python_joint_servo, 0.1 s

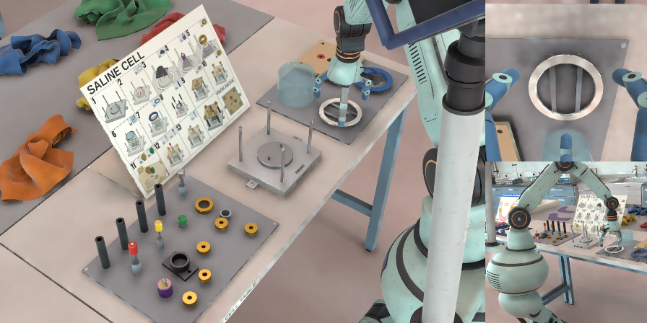R joints 38 35 101 8 38 -105, 383 -314 40, 0 0 -100, 49 87 0, 127, tips 0 -72 146, 62 36 146, -62 36 146. Torso joints 269. Base. Camera -181 870 1100, 43 -57 -70, -80 -60 -1
arm.servo_j([0.658, 0.608, 1.768, 0.144, 0.655, -1.831])
arm.gripper.move(0.127)
arm.move_thumb(0.000, -0.072, 0.146)
arm.move_index(0.062, 0.036, 0.146)
arm.move_middle(-0.062, 0.036, 0.146)
torso.move(0.269)
base.move(0.000, 0.000, 0.000)

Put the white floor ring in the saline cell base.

arm.servo_j([0.656, 0.618, 1.771, 0.146, 0.641, -1.832])
arm.gripper.move(0.128)
